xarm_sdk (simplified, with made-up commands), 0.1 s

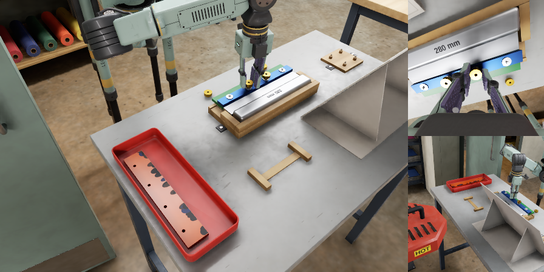R 626 191 73, 0 0 -100, -16 -99 0, 24. Base. Camera 1213 -237 603, -62 30 -73, 45 89 -1
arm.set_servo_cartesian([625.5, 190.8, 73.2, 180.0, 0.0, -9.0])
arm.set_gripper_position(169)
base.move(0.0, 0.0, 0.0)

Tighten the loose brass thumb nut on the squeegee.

arm.set_servo_cartesian([625.3, 192.2, 73.2, 180.0, 0.0, -37.6])
arm.set_gripper_position(107)
base.move(0.0, 0.1, 0.0)
